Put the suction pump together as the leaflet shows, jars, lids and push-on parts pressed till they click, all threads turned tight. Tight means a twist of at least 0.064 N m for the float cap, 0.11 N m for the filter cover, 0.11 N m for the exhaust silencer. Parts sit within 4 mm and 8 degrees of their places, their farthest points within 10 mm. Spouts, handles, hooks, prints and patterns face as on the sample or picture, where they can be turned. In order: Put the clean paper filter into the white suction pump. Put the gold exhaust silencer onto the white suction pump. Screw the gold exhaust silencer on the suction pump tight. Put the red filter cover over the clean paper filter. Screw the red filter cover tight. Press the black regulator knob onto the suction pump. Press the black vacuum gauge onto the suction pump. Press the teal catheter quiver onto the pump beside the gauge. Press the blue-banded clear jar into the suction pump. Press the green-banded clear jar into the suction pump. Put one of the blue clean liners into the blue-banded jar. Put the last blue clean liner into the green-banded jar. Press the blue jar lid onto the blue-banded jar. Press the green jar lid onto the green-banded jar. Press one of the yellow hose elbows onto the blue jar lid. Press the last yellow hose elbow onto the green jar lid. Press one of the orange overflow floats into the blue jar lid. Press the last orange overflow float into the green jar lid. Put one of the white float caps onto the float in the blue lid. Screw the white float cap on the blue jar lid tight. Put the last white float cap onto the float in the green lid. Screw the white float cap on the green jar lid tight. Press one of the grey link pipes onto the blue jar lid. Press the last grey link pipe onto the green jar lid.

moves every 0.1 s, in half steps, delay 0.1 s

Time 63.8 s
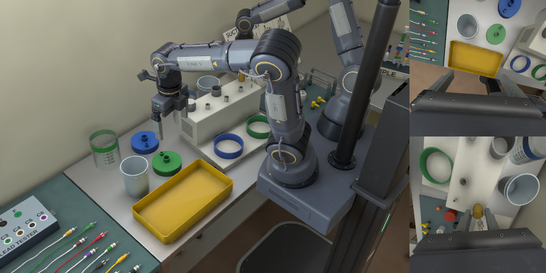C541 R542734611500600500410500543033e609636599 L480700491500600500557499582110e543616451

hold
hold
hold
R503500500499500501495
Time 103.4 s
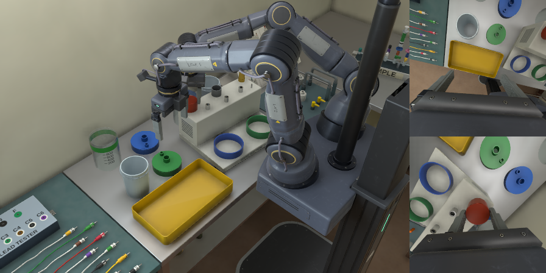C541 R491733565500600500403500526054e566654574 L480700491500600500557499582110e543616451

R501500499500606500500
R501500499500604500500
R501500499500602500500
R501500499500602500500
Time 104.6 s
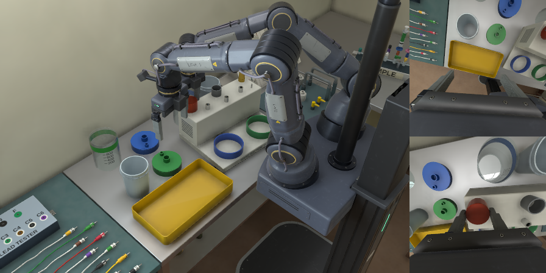C541 R491734565501600500587500550054e565649560 L480700491500600500557499582110e543616451

R501500501501604501500
R501500501500604500500
R503500500500602500500
R503500500501606501500
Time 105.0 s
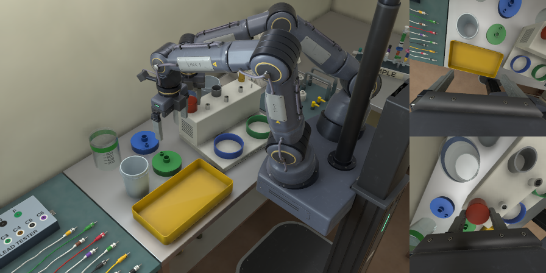C541 R491734565500600500597499475054e564648555 L480700491500600500557499582110e543616451

R503500500501606501500e496500483
R503498503500606500500
R504498501500604500500
R501498499500606500500
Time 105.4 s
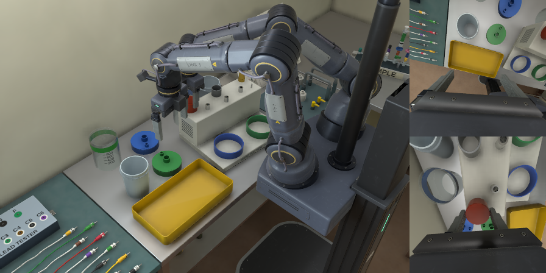C541 R491734565500600500551500414054e564648550 L480700491500600500557499582110e543616451

R501498499500582500500
R503498500500540500500
R504498501500512500500
hold
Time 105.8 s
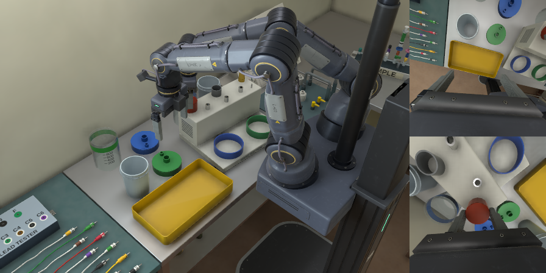C541 R491734565500600500507500400054e563649548 L480700491500600500557499582110e543616451

R503498500500500500497
R503498500500500500514
hold
hold
hold
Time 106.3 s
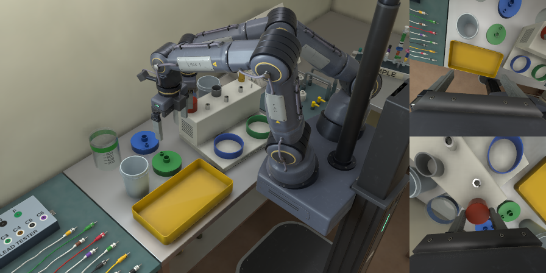C541 R491734565500600500506500400060e563649548 L480700491500600500557499582110e543616451

hold
hold
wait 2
R503480500
R503462500
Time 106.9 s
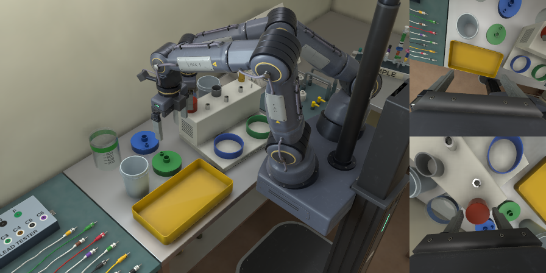C541 R491733565501600500506500400068e563649548 L480700491500600500557499582110e543616451

R504460501500498500500
R507466501500494500482
R509464502500484500500
R512458505500474500500
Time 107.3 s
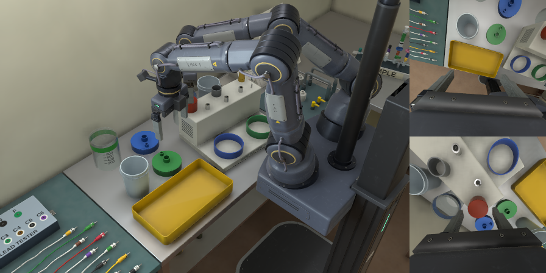C541 R492725565500600500512500401068e566645548 L480700491500600500557499582110e543616451

R522456514500466500500
R535458523500464500500
R554460535499462501500
R569468545500460500500
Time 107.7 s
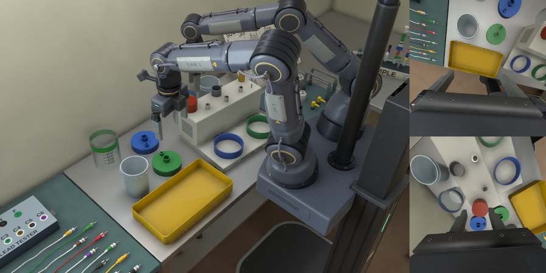C541 R499716570500600500538500407050e573637552 L480700491500600500557499582110e543616451

R581478553500462500500
R590488558500464500500
R596496564500466500500
R597502565500468500500
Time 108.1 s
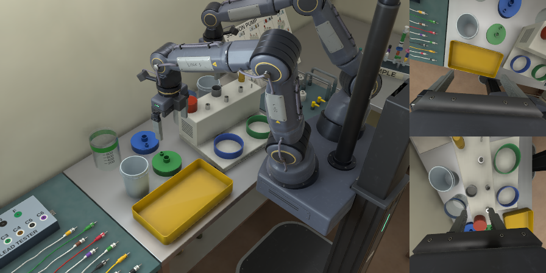C541 R517713582500600500562500421050e587627560 L480700491500600500557499582110e543616451

R596508564500470500500
R594512562501472499500
R596516564501474499500
R593520564500474500500
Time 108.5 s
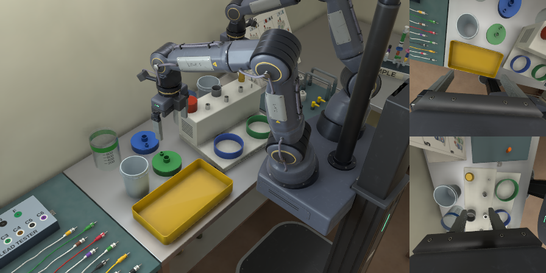C541 R537716597500600500577500437050e601621567 L480700491500600501557499582110e543616451

R590524561499474499500
R591528560500474497500
R591532560501474499500
R590536561500474500500
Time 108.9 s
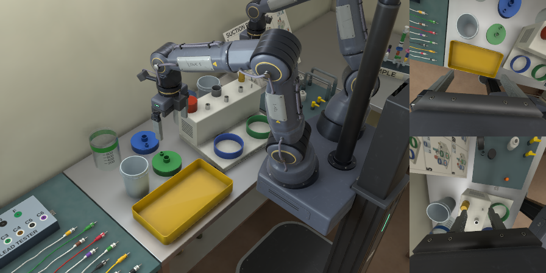C541 R557722610500600500588500453050e612620574 L480700491500600500557499582110e543616451

R587540559500472500500
R586546557500470500500
R583554555500468500500
R575560551501466501500
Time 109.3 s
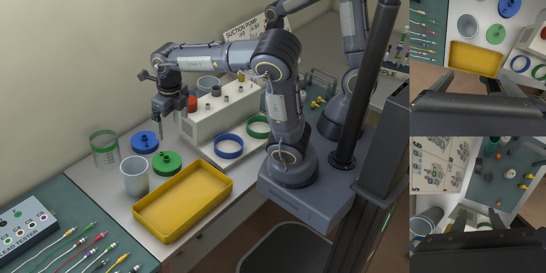C541 R575732623500600499597500474050e618622582 L480700491500600500557499582110e543616451

R569570545503462500500
R556572536501462499500
R541566526500466500500
R526554515500472500500
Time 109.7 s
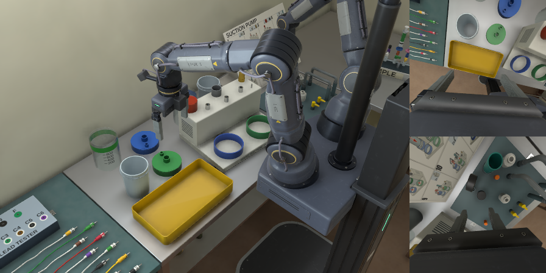C541 R587748631500600500600500501050e619628593 L480700491500600500557499582110e543616451

R516546506500482500500
R507546504500490500500
R506556502
R504566501
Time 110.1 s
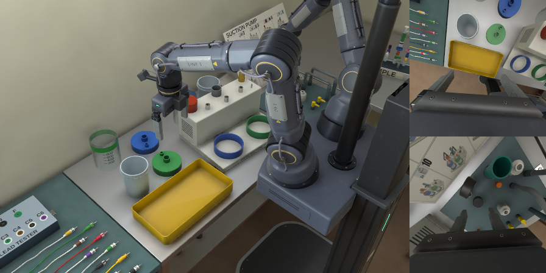C541 R590759633500600499599500511050e616635599 L480700491500600500557499582110e543616451

R503558500
R500538500
R501518499
R501504499
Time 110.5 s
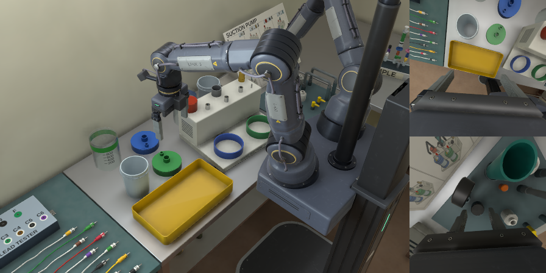C541 R590769633500600499599500510050e612641604 L480700491500600500557500582110e543616451

hold
hold
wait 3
R501514499
R501530496
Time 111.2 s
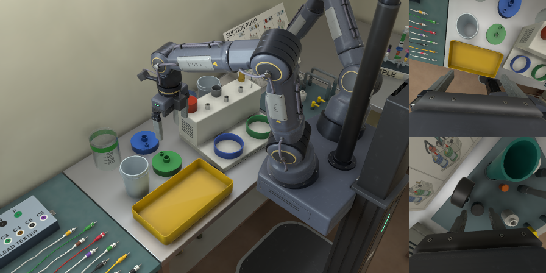C541 R590770633500600500599500510050e612641604 L480700491500600500557499582110e543616451

R501534496
R501528499
R501516499
hold
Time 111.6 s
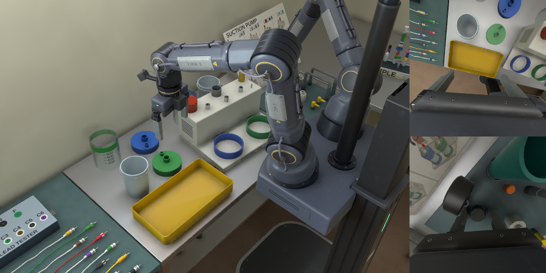C541 R590776632500600500599500510050e609646607 L480700491500600500557500582110e543616451

R501498499
R501498499501500501460
R501498499501500501460
R501498499500500500460
hold
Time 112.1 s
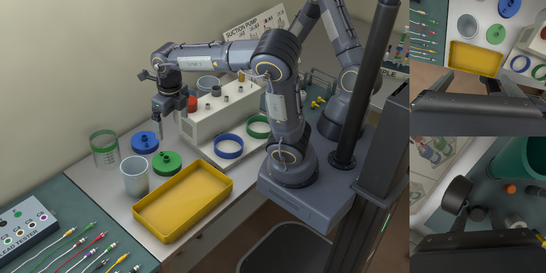C541 R590776632500600500599500510050e609646607 L480700491500600500557500582110e543616451

hold
R501500499500500500464
hold
hold
hold
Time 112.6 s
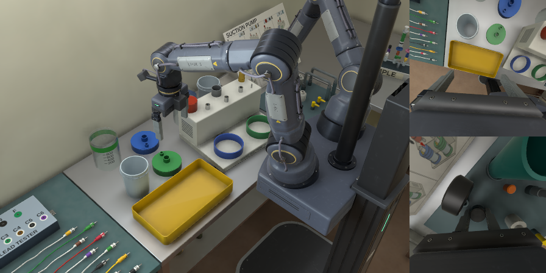C541 R590776632500600500599500510034e609646607 L480700491500600500557500582110e543616451

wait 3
R501482499
R501462499
R496436496500506500500
R491416489500514500500
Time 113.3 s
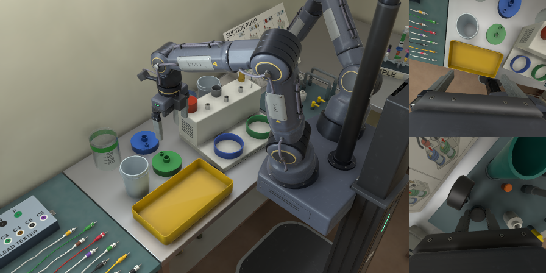C541 R589768632500600500600500509034e612640603 L480700491500600500557500582110e543616451

R477406477500518500500
R465408467500518500500
R453414456500516500500
R445420448500516500500
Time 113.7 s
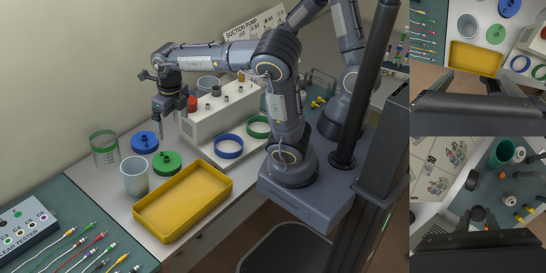C541 R582749625500600500600500495034e614628590 L480700491500600500557500582110e543616451

R437432444500514500500
R434440442499514499500e495478458
R430444435499514499500
R430448435500516500500
